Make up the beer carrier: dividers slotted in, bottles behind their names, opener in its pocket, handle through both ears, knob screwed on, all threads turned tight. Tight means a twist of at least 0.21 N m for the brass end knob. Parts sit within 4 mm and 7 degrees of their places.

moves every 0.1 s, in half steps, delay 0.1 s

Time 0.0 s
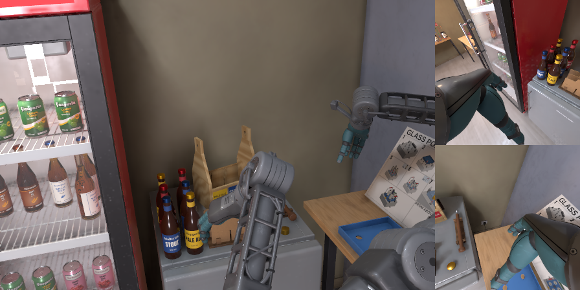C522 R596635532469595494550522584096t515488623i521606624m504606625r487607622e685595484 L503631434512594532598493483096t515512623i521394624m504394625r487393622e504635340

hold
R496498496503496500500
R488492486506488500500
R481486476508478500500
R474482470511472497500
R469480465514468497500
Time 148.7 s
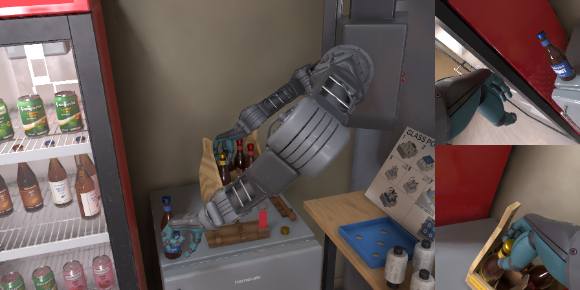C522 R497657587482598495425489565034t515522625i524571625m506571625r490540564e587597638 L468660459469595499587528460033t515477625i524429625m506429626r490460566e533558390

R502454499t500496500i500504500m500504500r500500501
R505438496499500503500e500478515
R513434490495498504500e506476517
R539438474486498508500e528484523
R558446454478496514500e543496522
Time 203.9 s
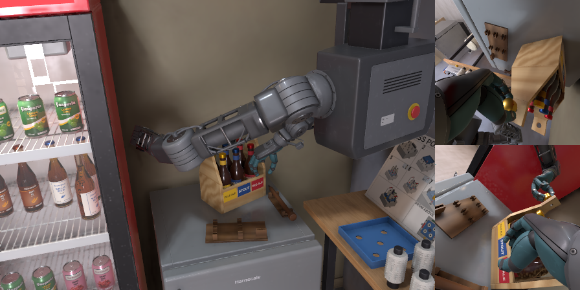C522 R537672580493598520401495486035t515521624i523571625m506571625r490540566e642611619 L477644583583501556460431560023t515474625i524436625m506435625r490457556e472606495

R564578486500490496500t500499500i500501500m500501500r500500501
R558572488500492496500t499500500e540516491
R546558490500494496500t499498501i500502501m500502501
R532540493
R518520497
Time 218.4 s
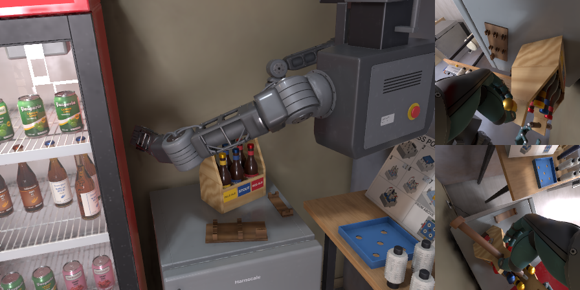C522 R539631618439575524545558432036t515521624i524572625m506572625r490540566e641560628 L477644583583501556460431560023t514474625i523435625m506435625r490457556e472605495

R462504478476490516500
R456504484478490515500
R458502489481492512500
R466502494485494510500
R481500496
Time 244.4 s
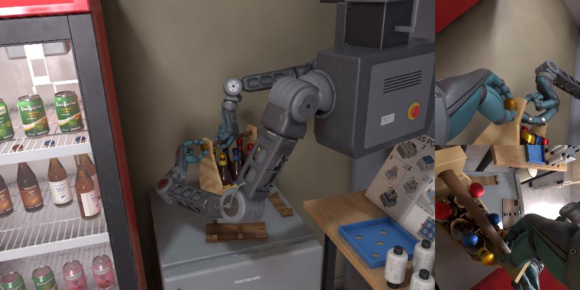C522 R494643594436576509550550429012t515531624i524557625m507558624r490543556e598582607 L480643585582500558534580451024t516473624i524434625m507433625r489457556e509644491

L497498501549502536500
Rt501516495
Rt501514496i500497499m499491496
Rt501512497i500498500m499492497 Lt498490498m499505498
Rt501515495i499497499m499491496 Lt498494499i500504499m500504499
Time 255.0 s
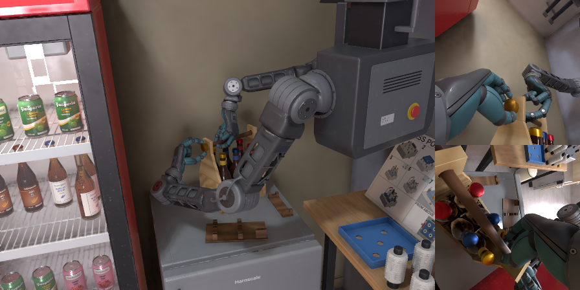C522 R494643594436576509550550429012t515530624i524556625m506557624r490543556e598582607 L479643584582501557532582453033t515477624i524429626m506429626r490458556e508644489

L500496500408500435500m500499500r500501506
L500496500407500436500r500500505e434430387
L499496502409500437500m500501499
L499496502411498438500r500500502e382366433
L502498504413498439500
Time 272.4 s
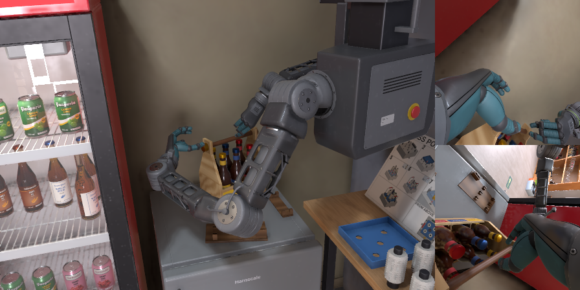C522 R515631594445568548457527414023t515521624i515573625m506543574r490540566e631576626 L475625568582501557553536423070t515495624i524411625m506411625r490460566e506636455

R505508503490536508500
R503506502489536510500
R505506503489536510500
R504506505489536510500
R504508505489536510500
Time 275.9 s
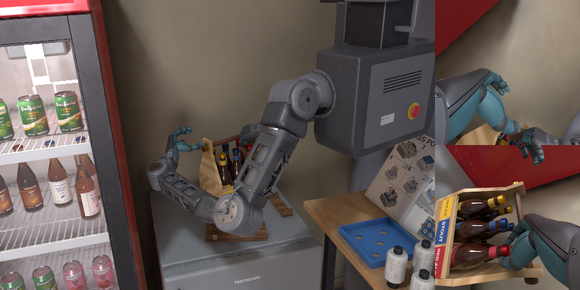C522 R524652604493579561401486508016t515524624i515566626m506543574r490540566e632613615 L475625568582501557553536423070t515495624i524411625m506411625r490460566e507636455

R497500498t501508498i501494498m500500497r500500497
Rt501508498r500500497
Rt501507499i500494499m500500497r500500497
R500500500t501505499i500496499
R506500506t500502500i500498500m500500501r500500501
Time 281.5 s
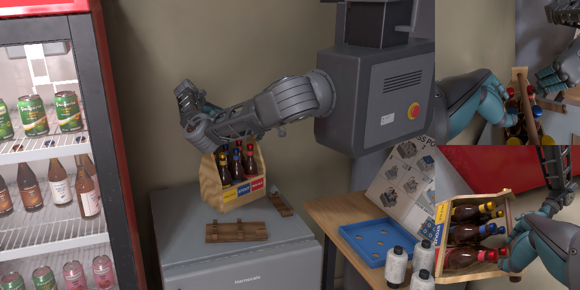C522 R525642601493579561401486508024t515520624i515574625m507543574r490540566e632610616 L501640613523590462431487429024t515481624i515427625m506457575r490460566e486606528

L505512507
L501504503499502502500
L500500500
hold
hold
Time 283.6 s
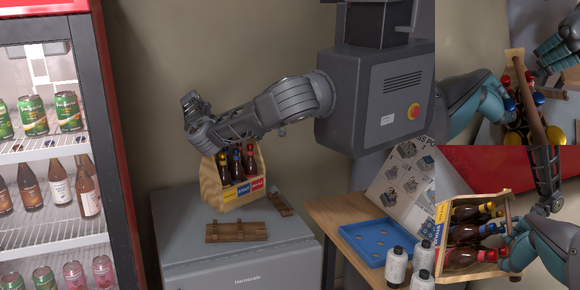C522 R525642601493579561401485508024t515520624i515574625m507543574r490540566e632610616 L501652610517591461429484431015t515473624i515431625m506457574r490460566e486609526

L496500495t500496500
L498500496t500497500i499500500
Lt500497500
Lt500496500i500501500
Lt499512500i500499500
L504502505t499516500
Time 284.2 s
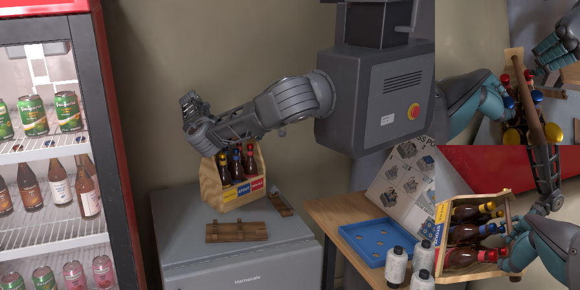C522 R525642601493579561401486508024t515520624i515574625m507543574r490540566e632610616 L500652610517591461429484431011t515468625i515426626m506457575r490460566e486609526

L508502510t500514500
L508500510t500504500i500501500
L504498505
L499486502t500498500
L497474505
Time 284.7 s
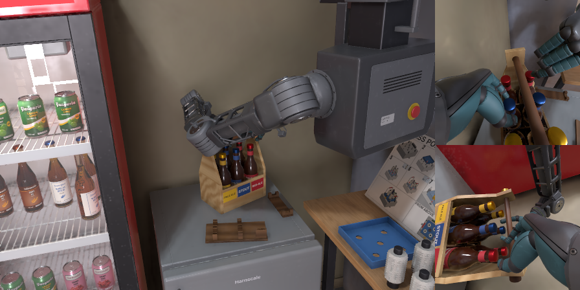C522 R525642601493579561401485508024t515520624i515574625m507543574r490540566e632610616 L502651611517591461429484431025t515481625i515426626m506457575r490460566e487609527

L496464507
L498464508
L498466508
L499472506
L498482503
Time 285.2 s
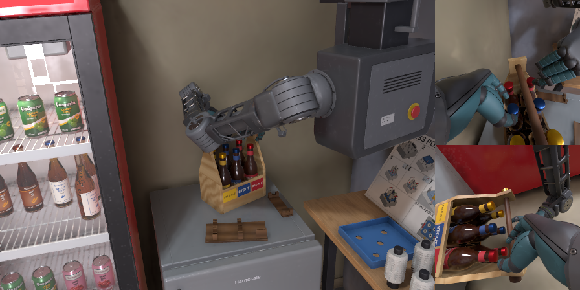C522 R525642601493579561401485508024t515520624i515574625m507543574r490540566e632610616 L501643613517591461429484431024t515480625i515426626m506457575r490460566e486606529

hold
hold
hold
L502516497501500498500
L504530493
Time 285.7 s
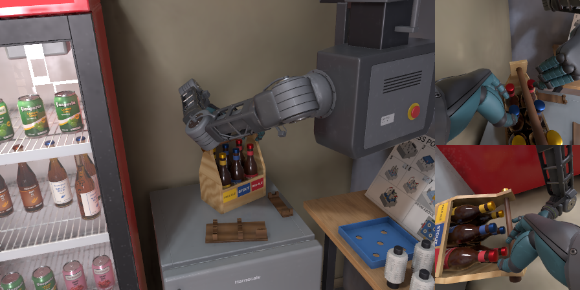C522 R525642601493579561401485508024t515520624i515574625m507543574r490540566e632610616 L501641613517591461429484431024t515480625i515426626m506457575r490460566e486605530

L505538491
L504536493t500495500i500506500
L504534493
L502528492t500495500i500506500
L500516493t500495500i500506500
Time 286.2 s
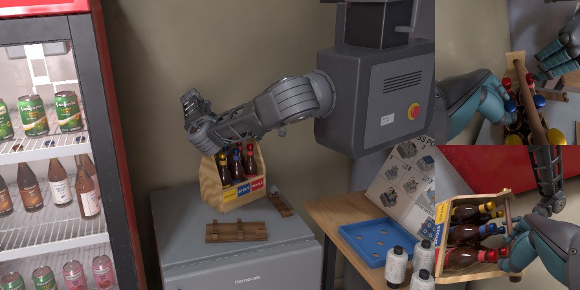C522 R525642601493579561401486508024t515520624i515574625m507543574r490540566e632610616 L502651611518591462429485431017t515476625i515431626m506457574r490460566e487610527

L496506495t500495500i500506500
L494500494t500495500i500501500
L495500493t500496499i500506498m500500499r500500499
L493500491t500494498i501511497m500500497r500500497
L492500493
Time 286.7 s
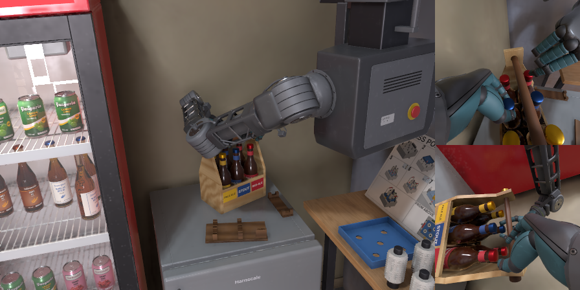C522 R525642601493579561401486508024t515520624i515574625m507543574r490540566e632610616 L501652610518591462429485431013t515472624i515432626m506456573r490460565e486610525

Lm500500497r500500497
Li501509498m500500497r500500497
Lm500500497r500500497
L500500500t501495499i501506499
L506500506t500498500i500502500m500500501r500500501
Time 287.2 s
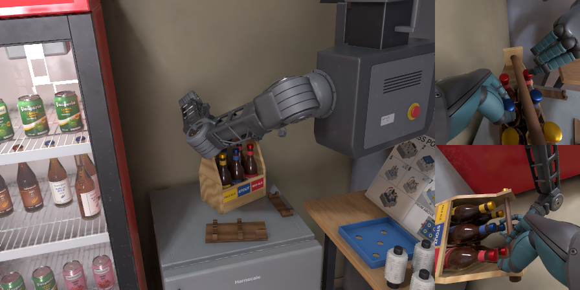C522 R525642601493579561401486508024t515520624i515574625m507543574r490540566e632610616 L501652609518591462429485431013t514473624i515434626m506456569r490460560e486610525

L511500513t500501500i500499500m500500502r500500502
Lt500503500i500497500
L504498505t500505500i500495500
L498488503t500506500i500493499m500500502r500500502
L497474505t501504500i500494499m500500502r500500503
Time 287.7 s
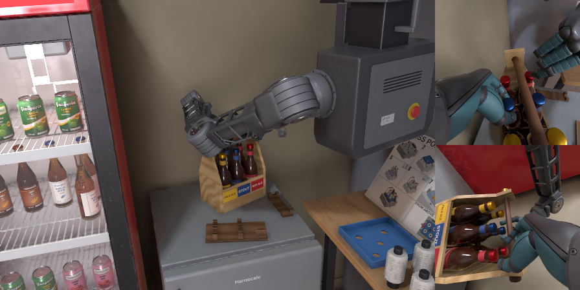C522 R525642601493579561401486508024t515520624i515574625m507543574r490540566e632610616 L502651611518591462429485431022t514478624i515427626m506456571r490460563e487610527

L496464507i500496499m500500502
L496462507i500499500m500500502r500500502
L498466508i500502500
L499472506
L500484504
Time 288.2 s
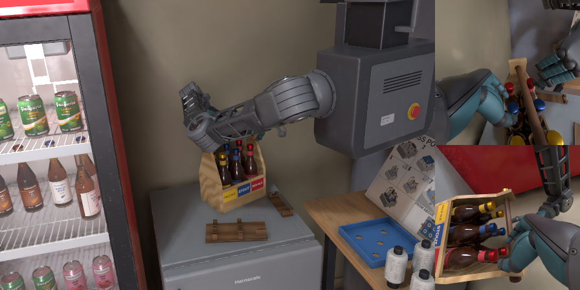C522 R525642601493579561401485508024t515520624i515574625m507543574r490540566e632610616 L501643613518591462429485431025t515480624i515425625m506457574r490460566e486607529

hold
L500500500
hold
R504500498 L500500500500498500500
R521500492 L503498506498492496500e498496499
R542500483 L507498511496482495500
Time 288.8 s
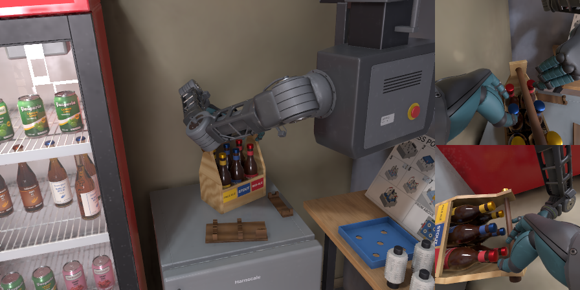C522 R526642601493579561401485508024t515520624i515574625m507543574r490540566e633611616 L501642613518591462430485430024t515480624i515426625m506457574r490460566e486606529

R566500474 L513496517493474491500
R580500466 L518498520490468489500
R587500463500500500500e556504507 L522498522489464487500
R583500465e552500507 L525502521492464486500
R566500471 L526504520494464487500
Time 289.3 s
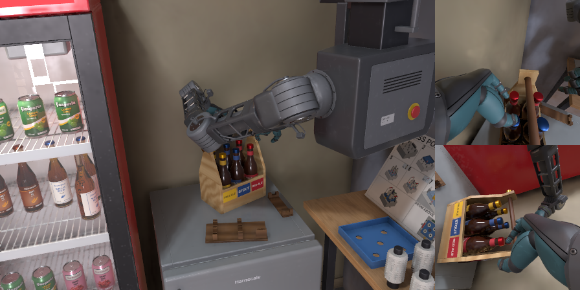C522 R545642593493579561401485508024t515520624i515574625m507543575r490540566e646612618 L506641618537585463449485415024t515480624i515426625m506457574r490460566e487608529

R547502479 L527506518495466488500
R524500491 L521506515497472489500
R508500498 L519506511498482492500
L510504506500490496500
L503500502
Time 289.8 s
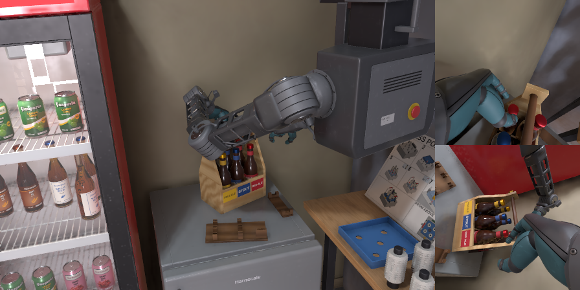C522 R553642590493579561401485508024t515520624i515574625m507543575r490540566e650613618 L512642622552580470468485406024t515480624i515426625m506457574r490460566e488612526

hold
hold
L504514498
L507528495501500503500
L510536494
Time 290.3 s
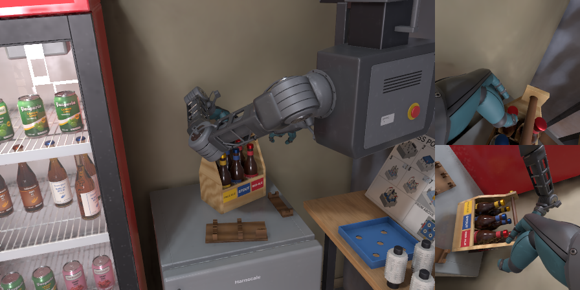C522 R553642590493579561401485508024t515520624i515574625m507543575r490540566e650613618 L513644622553580472470486406024t515480624i515426625m506457574r490460566e488614524

L510534494t500495500i500504500
L510534494
L509528496t500495500i500504500
L502516497t500496500i500504500
L495506497t500496500i500504500
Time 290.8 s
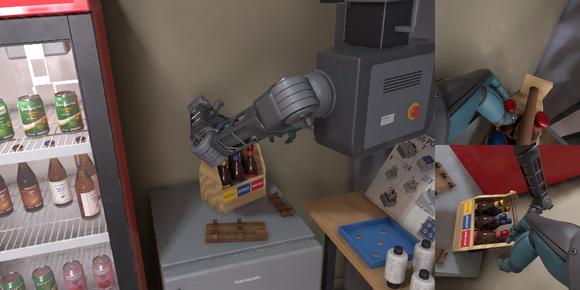C522 R553642590493579561401485508024t515520624i515574625m507543575r490540566e650613618 L516652621552580472470486406017t515475624i515430625m506457574r490460566e490617523

L492500498t500496500i500504500
L492500498t500495500i500499500
L493498496t500497499i500503499
L493498496t500494498i501508498m500500497r500500497
L495500497
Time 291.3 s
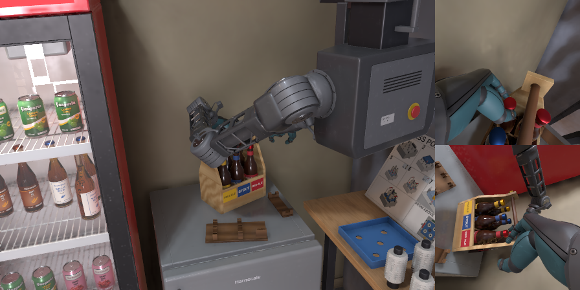C522 R553642590493579561401485508024t515520624i515574625m507543575r490540566e650613618 L514652620552581472470486406013t515471624i515430625m506456574r490460566e489617522

Lm500500497r500500497
Lm500500497r500500497
L500500500t500495499i500505499r500500498
L507500504t500498500i500502500m500500501r500500501
L515500506t500501500i500499500
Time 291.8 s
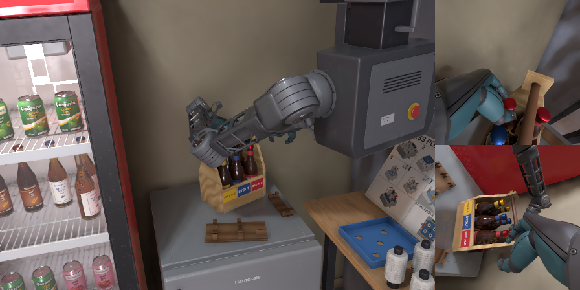C522 R553642590493579561401485508024t515520624i515574625m507543575r490540566e650613618 L514652620552581472470486406013t515472624i515432625m506456569r490460561e489617522

L513500505t500503500i500497500
Lt500505500i500495500
L496488502
L493474505
L490464506t500503500i500501500m500500501r500500501
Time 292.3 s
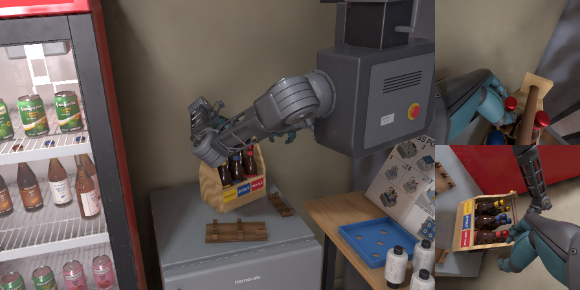C522 R553642590493579561401485508024t515520624i515574625m507543575r490540566e650613618 L515650621552581472470486406021t515477624i515426625m506456571r490460563e489616523

L490464506t500503500i500501500m500500502r500500502
L491468507m500500502r500500502
L493472505i500499500m500500502r500500502
L496484502
hold
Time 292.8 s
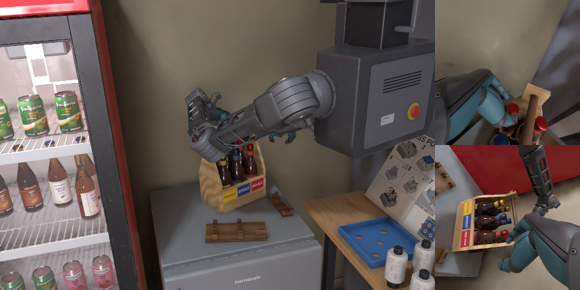C522 R553642590493579561401485508024t515520624i515574625m507543575r490540566e650613618 L513642622552581472470486406023t515480624i515427625m506457574r490460565e488613525

hold
L499478497499498497500e490490497
L497454494499496495500
L497430485
L506420474
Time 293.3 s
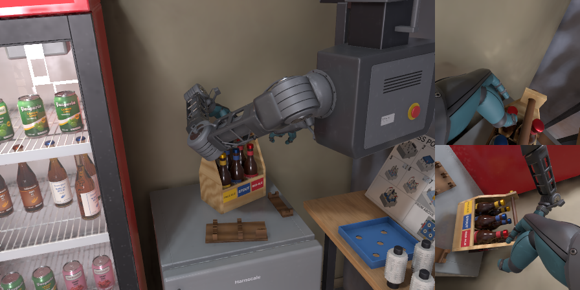C522 R553642590493579561401485508024t515520624i515574625m507543575r490540566e650613618 L513636621554579472472486405024t515480624i515426625m506457574r490460566e486611524

L510414467501502503500
L511420465501504503500
L510434471
L508454479500502500500
L503476490
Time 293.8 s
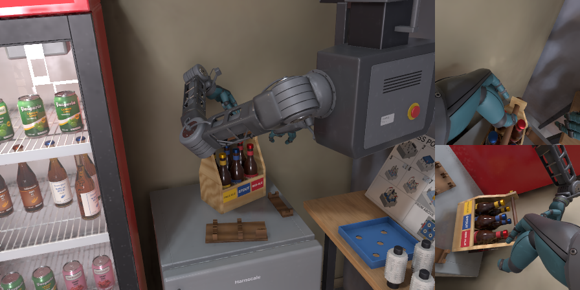C522 R553642590493579561401485508024t515520624i515574625m507543575r490540566e650613618 L515616613553580472470486405024t515480624i515426625m506457574r490460566e481607520

L499492497500502500500
hold
hold
hold
hold
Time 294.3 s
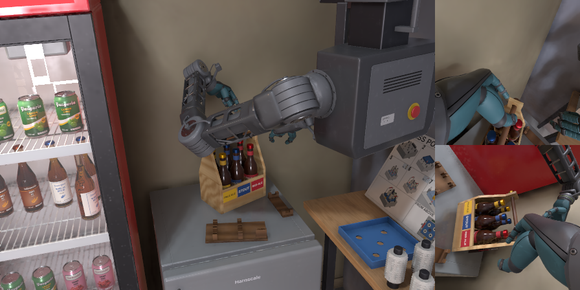C522 R553642590493579561401485508024t515520624i515574625m507543575r490540566e650613618 L515614613552580472470487406024t515480624i515426625m506457574r490460566e481607520

hold
hold
hold
hold
hold
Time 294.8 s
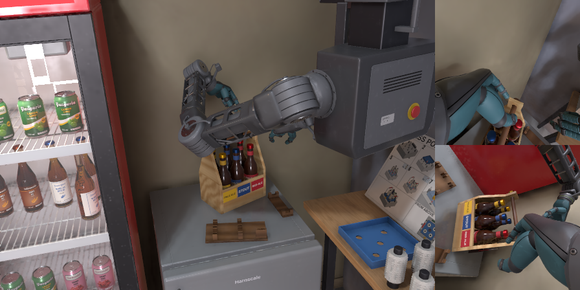C522 R553642590493579561401485508024t515520624i515574625m507543575r490540566e650613618 L515614613552580472469487406024t515480624i515426625m506457574r490460566e481607520

done
